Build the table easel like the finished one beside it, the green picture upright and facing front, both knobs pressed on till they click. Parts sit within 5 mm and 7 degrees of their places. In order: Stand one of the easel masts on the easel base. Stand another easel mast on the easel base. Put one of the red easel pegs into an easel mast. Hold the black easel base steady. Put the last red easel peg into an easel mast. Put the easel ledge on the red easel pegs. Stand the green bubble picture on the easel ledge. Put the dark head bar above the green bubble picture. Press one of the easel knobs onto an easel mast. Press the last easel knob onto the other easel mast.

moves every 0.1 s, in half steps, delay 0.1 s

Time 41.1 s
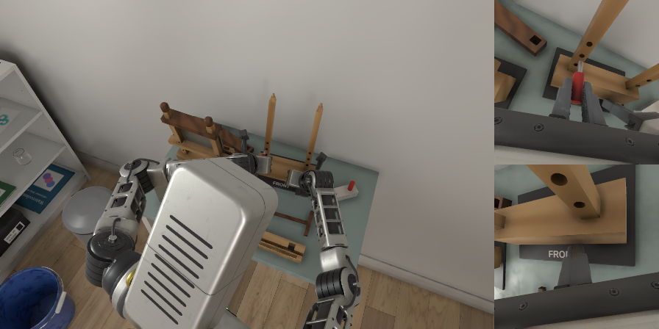C554 R533742413477582553594533489000e547700312 L507719420532571563594483472015e419695388

R499516502
R499518502
R499520502
hold
L501502503
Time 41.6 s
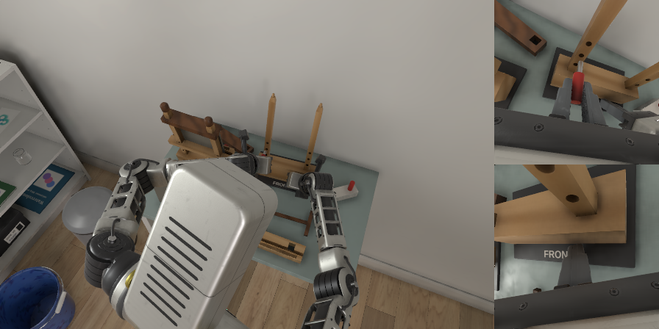C554 R533744413477582553594533490000e545700312 L507718419532571563594483471015e419695388

hold
R499518502
L501502504
L503504510500498500500
L506508515
L507508517
L506506519
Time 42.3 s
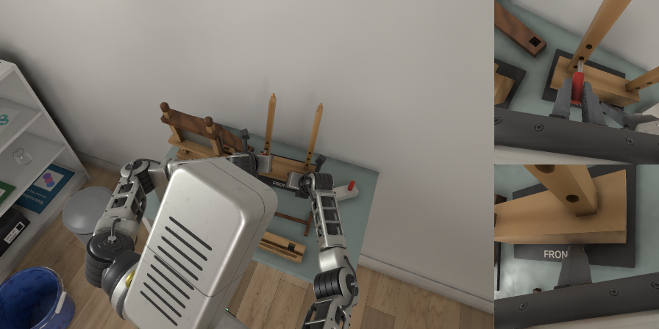C554 R533744413477582552594533490000e546700312 L507719421532571564595483472015e419695388

L504504518
L505504516498500499500
L505504516
L506506519
L506506521
